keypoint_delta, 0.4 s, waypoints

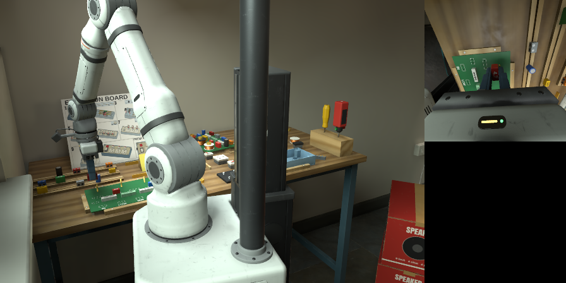R -408 461 1080, 0 100 0, -43 0 90, 14. Base. Camera 544, -1 31 95, 100 2 0

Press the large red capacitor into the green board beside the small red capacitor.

R518529474496500512508500487
